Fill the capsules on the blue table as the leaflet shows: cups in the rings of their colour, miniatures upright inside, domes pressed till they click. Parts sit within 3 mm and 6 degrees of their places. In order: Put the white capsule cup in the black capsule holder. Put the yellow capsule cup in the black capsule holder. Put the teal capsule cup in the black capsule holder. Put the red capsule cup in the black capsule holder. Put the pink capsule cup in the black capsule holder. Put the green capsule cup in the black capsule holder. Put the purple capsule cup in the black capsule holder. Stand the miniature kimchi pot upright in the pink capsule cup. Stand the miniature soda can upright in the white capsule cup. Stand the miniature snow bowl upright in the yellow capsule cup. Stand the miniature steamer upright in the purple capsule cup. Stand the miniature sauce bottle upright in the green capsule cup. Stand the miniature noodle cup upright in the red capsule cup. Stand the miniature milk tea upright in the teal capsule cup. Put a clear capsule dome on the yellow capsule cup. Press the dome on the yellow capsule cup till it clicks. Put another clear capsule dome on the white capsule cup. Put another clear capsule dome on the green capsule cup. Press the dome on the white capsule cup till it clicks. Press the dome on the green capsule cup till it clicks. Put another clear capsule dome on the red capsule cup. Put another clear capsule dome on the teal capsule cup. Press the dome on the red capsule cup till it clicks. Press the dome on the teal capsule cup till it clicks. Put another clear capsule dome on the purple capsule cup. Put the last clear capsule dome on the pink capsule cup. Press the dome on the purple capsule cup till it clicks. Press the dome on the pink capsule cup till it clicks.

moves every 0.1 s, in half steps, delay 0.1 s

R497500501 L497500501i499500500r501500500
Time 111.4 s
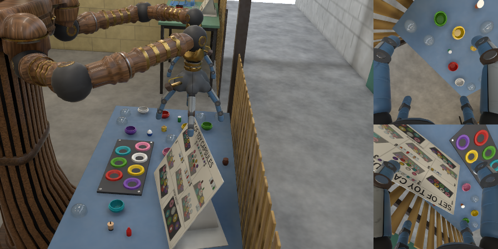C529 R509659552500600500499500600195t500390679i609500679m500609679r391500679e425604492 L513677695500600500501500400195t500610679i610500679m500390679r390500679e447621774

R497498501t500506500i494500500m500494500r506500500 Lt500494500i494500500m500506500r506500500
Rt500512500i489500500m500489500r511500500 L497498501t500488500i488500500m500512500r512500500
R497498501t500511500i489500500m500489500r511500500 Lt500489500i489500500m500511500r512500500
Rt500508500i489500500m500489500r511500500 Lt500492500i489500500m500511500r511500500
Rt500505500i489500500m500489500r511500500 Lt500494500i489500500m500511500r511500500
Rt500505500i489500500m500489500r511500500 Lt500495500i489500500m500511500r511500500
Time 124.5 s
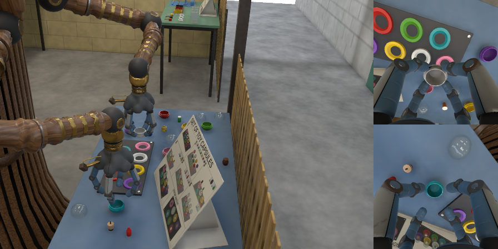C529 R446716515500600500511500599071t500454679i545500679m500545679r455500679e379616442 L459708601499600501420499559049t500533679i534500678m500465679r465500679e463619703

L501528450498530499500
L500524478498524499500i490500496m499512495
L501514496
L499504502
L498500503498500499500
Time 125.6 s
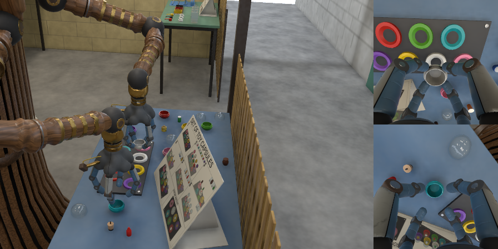C529 R446716515500600500511500599071t500454679i545500679m500545679r455500679e379616442 L459714593500600500431500573049t500533679i534500678m500465679r465500679e465621694

L499542502
L498544503
L498540503
L499532502
L497522501
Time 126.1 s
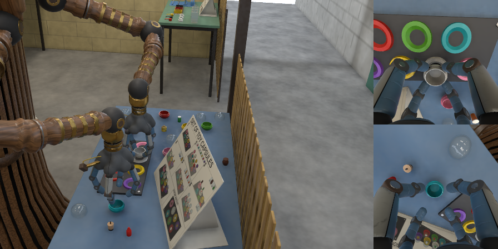C529 R446716515500600500511500599071t500454679i545500679m500545679r455500679e379616442 L459725593500600500431500572049t500533679i534500678m500465679r465500679e463627693

L499512502
hold
hold
L499500502
hold
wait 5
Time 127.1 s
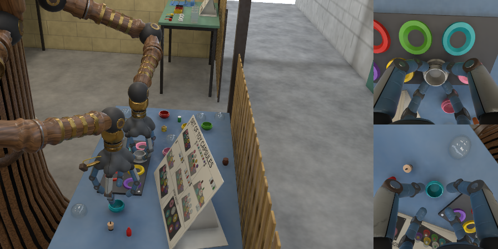C529 R446716515500600500511500599071t500454679i545500679m500545679r455500679e379616442 L459727593500600500431500573052t500535679i536500679m500463679r464500679e463628693

hold
Lt500494498i493500498m499508497r508501497
Lt500498499i498500499m500502499r502500499
Lt500501500i501500500m500499500r499500500
Lt500501500i501500500m500499500r499500500
Lt500502500i502500500m500498500r498500500
Lt500502500i502500500m500498500r498500500
Lt500507500i506500500m500494500r494500500
Lm500495500r495500500
Lm500497500
Li501500500
hold
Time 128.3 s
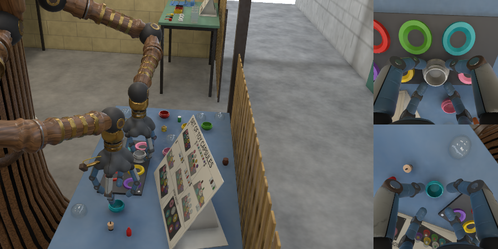C529 R446716515500600500511500599071t500454679i545500679m500545679r455500679e379616442 L459727593500600500431500573065t500542679i542500679m500458679r458500679e463628693

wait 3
L497496501
L497486501
L501470506
L512448521
L524434536t500503500i503500500m500497500r497500500e506454541
L539442559e500450556
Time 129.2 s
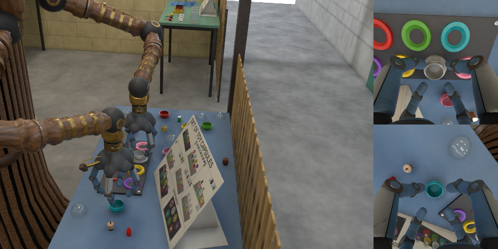C529 R446716515500600500511500599071t500454679i545500679m500545679r455500679e379616442 L461718596500600500431500572065t500543679i542500679m500458679r458500679e464622698

L554458576e490458571
L560474585e483466573
L562484587e480468571
L562490587
L564492586
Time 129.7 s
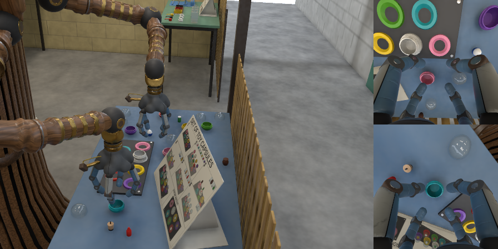C529 R446716515500600500511500599071t500454679i545500679m500545679r455500679e379616442 L477709617500600500431500573071t500545679i545500679m500455679r455500679e459612718

L563494588
L563494588e477478547
L562494587e479472544
L562498587
L562504587
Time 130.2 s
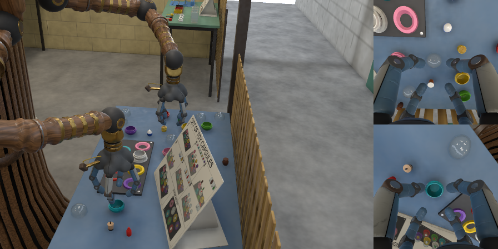C529 R446716515500600500511500599071t500454679i545500679m500545679r455500679e379617442 L495707641500600500431500573071t500545679i545500679m500455679r455500679e452607732

L561510584
L554524574e486502517
L542534558
L524534536
L507528515
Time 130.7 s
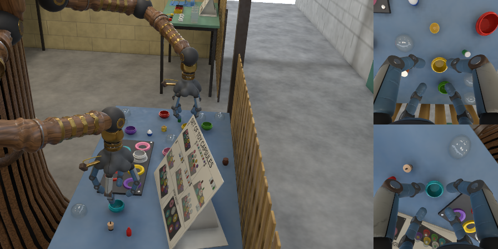C529 R446716515500600500511500599071t500454679i545500679m500545679r455500679e379616442 L510713661499600500431500573071t500545679i545500679m500455679r455500679e448609737

L501514503
hold
R498500499
L497500501
hold
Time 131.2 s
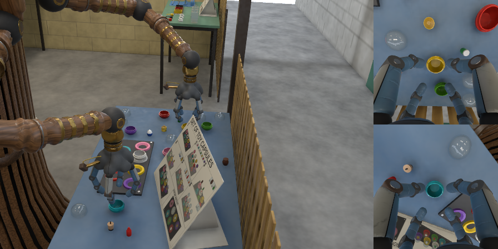C529 R446716515500600500511500599071t500454679i545500679m500545679r455500679e379616442 L511716661500600500431500573071t500545679i545500679m500455679r455500679e448610736

hold
hold
L496500502
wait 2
L498504499
L498518499
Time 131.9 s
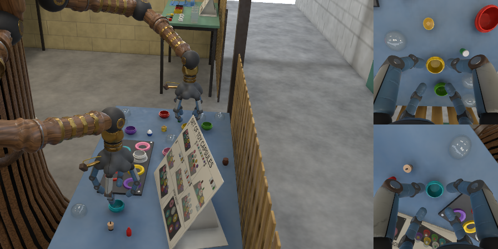C529 R446716515500600500511500599071t500454679i545500679m500545679r455500679e379616442 L511716662500600500431500572071t500545679i545500679m500455679r455500679e447610736

L498534499
L500546500e501524488
L498552499t500496500i498500500m500503500r503500500e503524485
L497542501t500491500i492500500m500509500r508500500
L499528502t500487500i488500500m500512500r512500500
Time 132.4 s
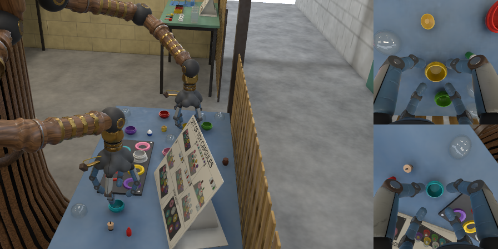C529 R446716515500600500511500599071t500454679i545500679m500545679r455500679e379616442 L511728661500600500431500573063t500541679i543500679m500458679r458500679e448616733

L499514502t500489500i488500500m500512500r512500500
L497506501i495500500m500506500r505500500
Lt500497498i497500499m500504498r502500499
Lt500494496i493500496m500509495r507500496
Lt500491495i488500494m500513494r512500494
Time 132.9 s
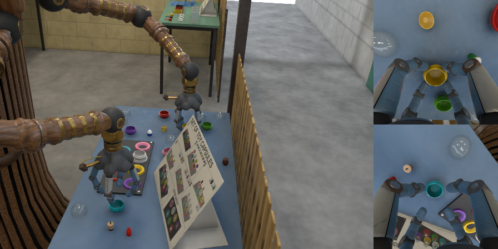C529 R446716515500600500511500599071t500454679i545500679m500545679r455500679e379616442 L511730661500600500431500572050t500534679i536500679m500464679r465500679e448617733

L497500501t500490496i488500495m500514495r512500495
L497486501
L497468498
L490442486500502500500
L478426468e512456504
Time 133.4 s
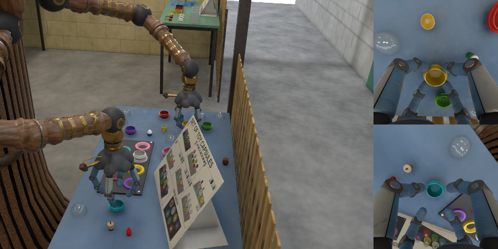C529 R446716515500600500511500599071t500454679i545500679m500545679r455500679e378616442 L510723660500600500432500573049t500533679i535500678m500465679r465500678e448614734

L464432446
L455448425500502500500
L450466414
L446478409e530498457
L444486408499502502500e533500450
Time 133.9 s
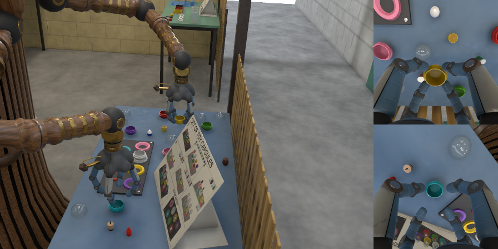C529 R446716515500600500511500599071t500454679i545500679m500545679r455500679e379616442 L498709639501600500432500574049t500533679i535500678m500465679r465500678e454608729

L444490408e532504447
L443494407500502500500
L443494407500504500500
L444494408m501513494
L443494410499502502500e527512429
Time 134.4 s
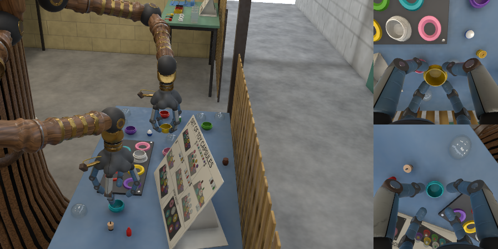C529 R446716515500600500511500599071t500454679i545500679m500545679r455500679e379616442 L483707613500600500434500575049t500533679i535500678m500465679r465500678e462612712

L443494410e526508423
L444496408e523512421
L444500408497502501500e519518416
L446506409498504499500e516518414
L447518412e510524412
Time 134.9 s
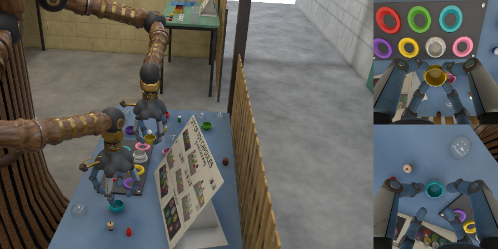C529 R446716515500600500511500599071t500454679i545500679m500545679r455500679e379616442 L468707587500600500435500576049t500533679i535500678m500465679r466500678e468615689

L448534418e502534416
L456556433499502502500e494542428
L470572452e489544446
L483568476498502499500
L492554494
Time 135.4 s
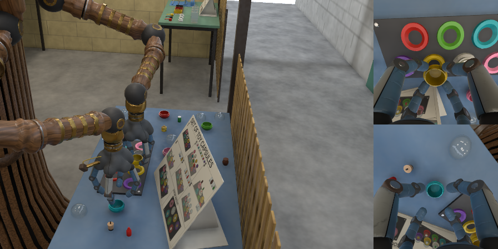C529 R446716515500600500511500599071t500454679i545500679m500545679r455500679e379616442 L458722571499600501437499577049t500533679i535500678m500465679r466500678e467625670

L498534503
L498520503
hold
L499502502
hold
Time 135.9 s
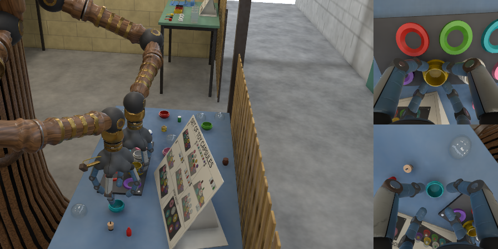C529 R446716515500600500511500599071t500454679i545500679m500545679r455500679e379616442 L458727571500600500437500577049t500533679i535500678m500465679r465500678e465629670

hold
R500518500 Lt500493498i491500497m501510497r509500497
R499536497 Lt500498499i497500499m500503499r503500499
R499548497 Lt500501500i501500500m500499500r499500500
R500550500t500502500i498500500m500498500r502500500 Lt500501500i501500500m500499500r499500500
R499540502t500508500i492500500m500492500r508500500 Lt500502500i502500500m500498500r498500500
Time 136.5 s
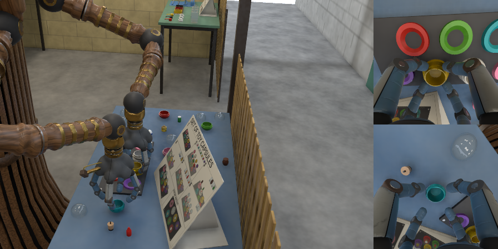C529 R447724514499600500511500599071t500455679i545500679m500545679r455500679e379621444 L458727571500600500437500577052t500535679i536500679m500463679r464500679e465629670

R496528502t500512500i488500500m500488500r512500500 Lt500502500i502500500m500498500r498500500
R498514503t500512500i488500500m500488500r512500500 Lt500506500i506500500m500495500r495500500
R499506502t500502499i497500499m500497499r503500499 L499498502t500506500i505500500m500495500
Rt500503498i494500497m500494497r505500497 L499484502i503500500m500497500r496500500
Rt500506496i490500495m500489495r510500495 L498468506e508480506
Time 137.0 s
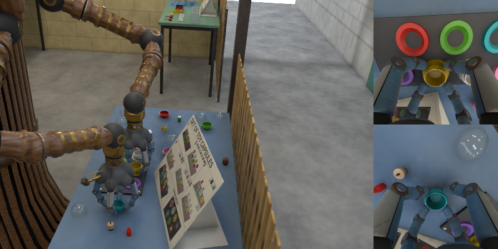C529 R447729514500600500511500599053t500464679i537500679m500537679r464500679e379624444 L458727571500600500437500577064t500542679i542500679m500458679r459500679e466628670

Rt500507497i489500496 L503446524e512466525
R497498501 L508432545t500502500i502500500m500498500r498500500e512460550
R496484502498500499500 L510442573500498500500t500503500i503500500m500497500r497500500e506464575
R497466505 L514460595e498468594
R498438513m499490496 L519474606e489474604
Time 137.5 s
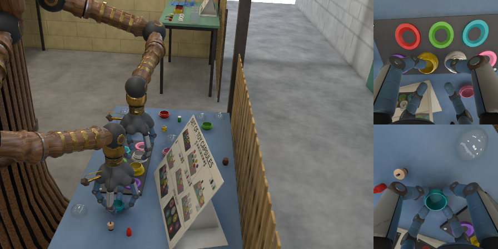C529 R447727514500600500511500599051t500465678i535500678m500536678r465500678e378622444 L460713583501600500436501577069t500545679i544500679m500456679r456500679e467618687

R498416528 L520484609502498501500e482478604
R494418554 L519492610e475478602
R491432579 L519494610502498501500e469478600
R492452596 L519496610e464478597
R492470606 L520496609500498500500e461474592
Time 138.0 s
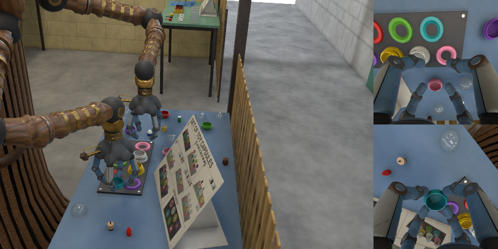C529 R446707528501600499512500599051t500465678i535500678m500536678r465500678e389618445 L466709613500600500435500576071t500545679i545500679m500455679r455500679e460612716

R490484612 L520496609e455470593
R489494614 L519496610502498501500e451472588
R489500611 L517496609e449472581
R489500611 L518496607502498501500e446468577
R489500611 L520496609e443470572
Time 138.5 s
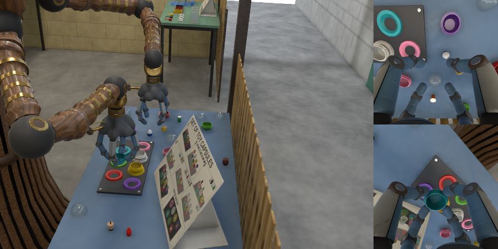C529 R443704558500600499512501599051t500465678i535500678m500536678r465500678e414631462 L471708643500600500434500575071t500545679i545500679m500455679r455500679e445604741

R489502611 L520496609500498500500e441470568
R490506610 L518498607500498500500e440472563
R491512608 L518500607e440476556
R490524605 L519504606501498498500e443478548
R490540598 L518510605e448482540
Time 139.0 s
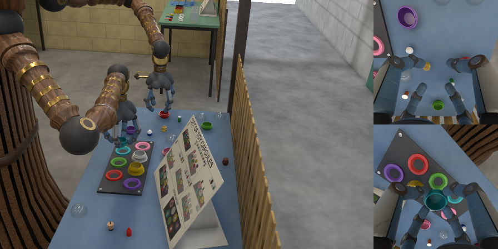C529 R441706589499600499511501599051t500465678i535500678m500536678r465500678e434643489 L477707673500600499433500574071t500545679i545500679m500455679r455500679e428597758

R491560579 L516524593502498501500
R493576559 L514534575502498501500
R496572531504500498500 L508534545501498498500
R497556508 L502528518501498498500
R498536499 L498516503
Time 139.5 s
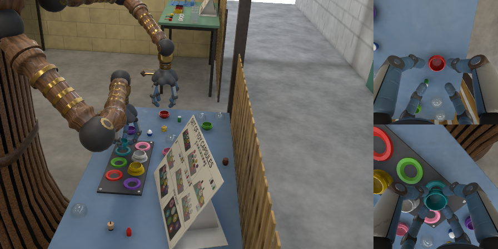C529 R439723606499600499512501599051t500465678i535500678m500536678r465500678e435653502 L481715693500600499432500573071t500545679i545500679m500455679r455500679e420599764

R499522497i490501496r509499497
hold
hold
hold
hold
L499498497
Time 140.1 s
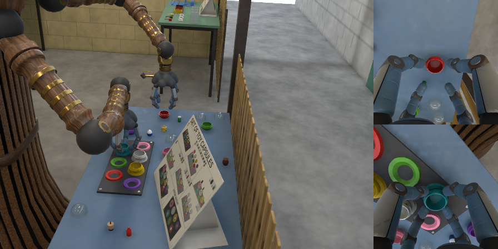C529 R440727606500600500511500599051t500465678i535500678m500535678r464500678e434654502 L481716694500600500431500573071t500545679i545500679m500455679r455500679e420599763

L498498496
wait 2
L498500499
hold
Rt500503499i495500498m500495498r505500498 L498510499
Rt500501500i499500500m500499500r501500500 L498526499
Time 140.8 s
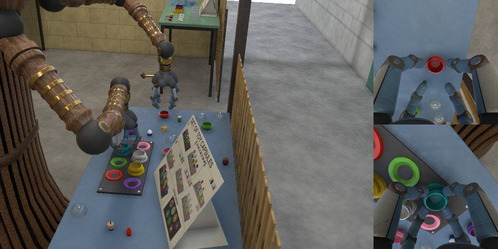C529 R440727606500600500511500599051t500465678i535500678m500535678r464500678e434654502 L481716693500600500431500573071t500545679i545500679m500455679r455500679e420600763

Rt500499500i501500500m500501500r499500500 L499542497e506526492
Rt500498500i502500500m500501500r498500500 L499550497e507528490
Rt500498500i502500500m500502500r498500500 L498546499t500493500i494500500m500506500r506500500e507526490
Rt500497500i503500500m500503500r497500500 L497534501t500487500i489500500m500512500r511500500
R498494499m500503500r497500500 L497520501t500486500i488500500m500513500r512500500
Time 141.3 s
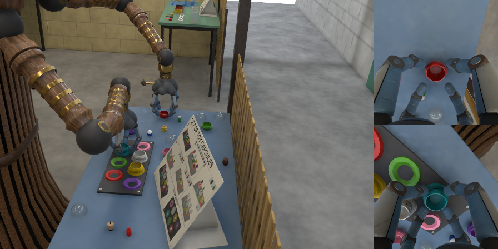C529 R440727606500600500512500599056t500462678i538500678m500538678r462500679e434654502 L481728693500600500431500573064t500541680i542500679m500458679r458500679e421607761

R498480499t500497500i503500500m500503500r497500500 L498510499t500493500i493500500m500506500r507500500
R501456498 Lt500499499i500500499m500501499r506500500
R504430498t500498500i502500500m500502500e524474504 Lt500494497i495500498m500507497r505500498
R513414499t500496500i504500500m500504500r496500500 Lt500491496i490500496m500512495r509500496
R524406500i504500500 Lt500488495i485500494m500516494r512500494
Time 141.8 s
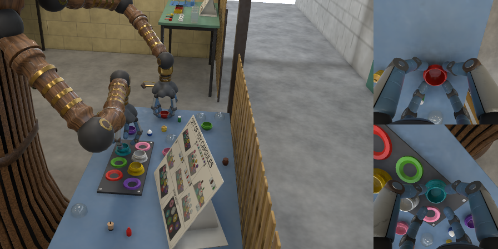C529 R441715606500600500512500599064t500458678i541500678m500542678r458500679e439649502 L482730693500600500431500573051t500534680i536500679m500464679r466500680e421608761

R536406501 L497494498i486500495
R550412501 L497478498
R560418501 L496452492m500514494
R568424501 L493426483500498500500e502454508
R576432499 L486416464e510450502
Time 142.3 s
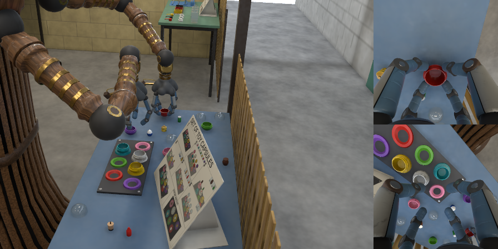C529 R454691606500600500512500599070t500455678i545500679m500545679r455500679e448638504 L481722692500600500431500573049t500533679i536500679m500465679r466500679e421602762

R582438498 L479422439500498500500e519464494
R586442499 L472440417e534484480
R586446499 L468460405499498502500e545494470
R586448499 L464476397499496502500
R586446499e533426513 L464488395
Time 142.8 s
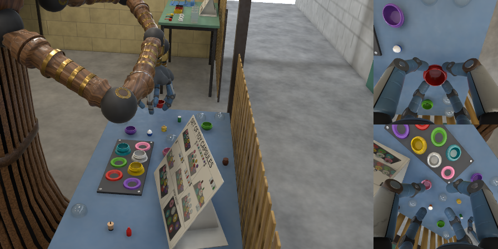C529 R478674606499600500511500599070t500455678i545500679m500545679r455500679e456624508 L475705672501600500430500571049t500533679i536500679m500465679r466500679e430598756

R585446500e538386505 L464496395500498500500
R586446499e533388508 L464500395
R582448498e524426519 L462500393499498502500
R573452500 L464500395499496502500
R556464500 L464500395e557532421
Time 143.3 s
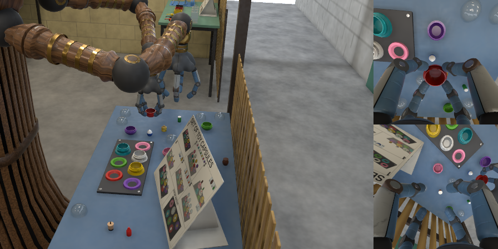C529 R502659606499600500511500599070t500455678i545500679m500545679r455500679e464601512 L465704643500600500428500569049t500533679i536500679m500465679r466500679e447606739

R537476499 L462500396500498500500e555530414
R518488498 L462500396498498499500e549532412
R506496499 L464500395498498499500e546532405
L464500395500498500500e542532400
L462500396500498500500e536530399
